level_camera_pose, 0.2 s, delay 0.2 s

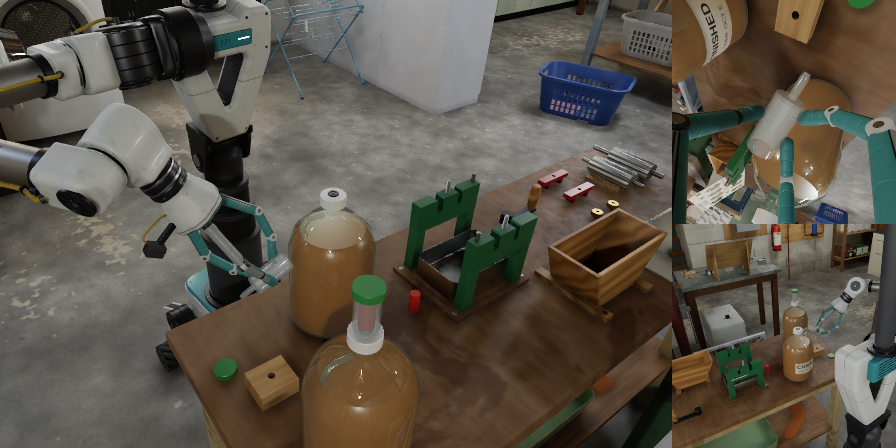R -97 547 625, 57 81 11, -35 12 93, 33, tips 0 -29 199, 16 13 198, -15 13 197. Camera 750, 1 59 81, 100 -2 0
R476637406557581511465512593033t500500500i500500500m500500500

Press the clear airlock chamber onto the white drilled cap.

R486610413581545537456507589019t500512497i494490497m506493498
